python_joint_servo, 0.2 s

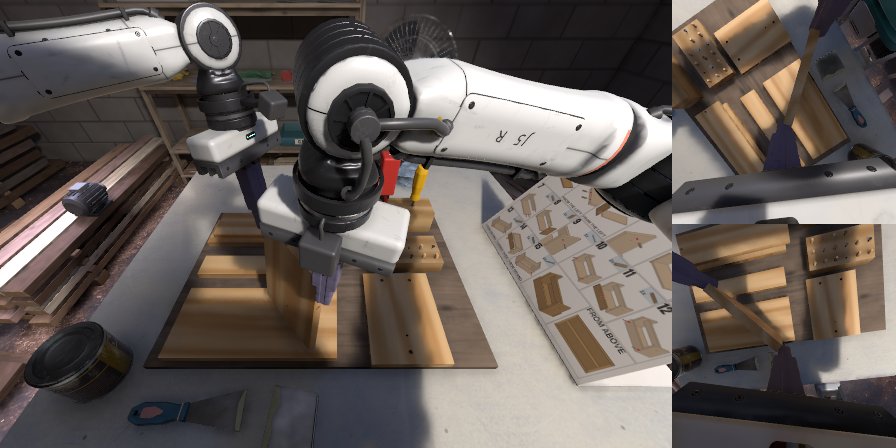R joints 96 14 -75 113 -85 99 118, 342 15 225, 10 8 -99, -30 -95 -11, 0. L joints 106 30 -95 84 111 -94 -60, 483 125 226, -10 -8 -99, -90 42 5, 0. Torso joints 313. Base. Head 0 43. Camera 153 1 527, 73 0 -68, 0 -100 0
right.servo_j([1.667, 0.244, -1.309, 1.976, -1.487, 1.728, 2.058])
right.gripper.move(0.000)
left.servo_j([1.858, 0.518, -1.660, 1.468, 1.941, -1.640, -1.047])
left.gripper.move(0.000)
torso.move(0.313)
base.move(0.000, 0.000, 0.000)
head.move(-0.001, 0.749)

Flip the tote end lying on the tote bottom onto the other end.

right.servo_j([1.666, 0.407, -1.291, 2.027, -1.464, 1.706, 1.812])
left.servo_j([1.868, 0.469, -1.658, 1.471, 1.977, -1.604, -0.858])
torso.move(0.314)
head.move(0.002, 0.749)
